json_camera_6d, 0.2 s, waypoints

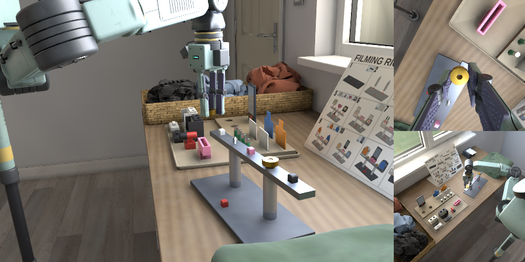R 32 -56 866, 4 96 29, 71 -23 67, 27. Base. Camera 376, -5 -96 -29
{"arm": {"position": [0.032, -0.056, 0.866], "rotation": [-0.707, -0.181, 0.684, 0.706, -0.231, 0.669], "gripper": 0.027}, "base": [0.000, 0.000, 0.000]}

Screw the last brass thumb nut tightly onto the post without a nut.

{"arm": {"position": [0.059, -0.042, 0.818], "rotation": [-0.985, -0.008, 0.170, 0.165, -0.289, 0.943], "gripper": 0.018}, "base": [0.000, 0.000, 0.001]}
